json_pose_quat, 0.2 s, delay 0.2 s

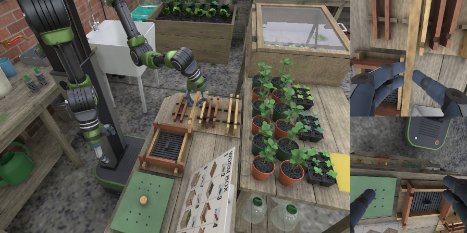R 289 -423 215, 2 28 -96, -26 93 26, 100, tips 0 -59 146, 12 58 147, -12 58 147. L 568 -86 198, -5 0 -100, 100 0 -5, 7, tips 0 12 145, 12 -12 146, -12 -12 146. Base. Camera 697 -822 864, -21 67 -71, 97 26 -4
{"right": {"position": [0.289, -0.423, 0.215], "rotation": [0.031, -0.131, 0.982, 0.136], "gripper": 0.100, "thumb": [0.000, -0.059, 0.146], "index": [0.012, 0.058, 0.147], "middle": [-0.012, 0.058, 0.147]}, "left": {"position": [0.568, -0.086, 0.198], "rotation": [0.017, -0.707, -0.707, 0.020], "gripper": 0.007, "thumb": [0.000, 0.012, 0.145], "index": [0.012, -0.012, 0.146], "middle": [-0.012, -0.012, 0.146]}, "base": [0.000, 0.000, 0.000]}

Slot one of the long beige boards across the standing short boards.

{"right": {"position": [0.289, -0.423, 0.216], "index": [0.012, 0.058, 0.146]}, "left": {"position": [0.484, -0.165, 0.189], "rotation": [0.020, -0.707, -0.707, 0.023], "gripper": 0.000, "thumb": [0.000, -0.003, 0.138], "index": [0.012, 0.001, 0.141], "middle": [-0.012, 0.001, 0.141]}}
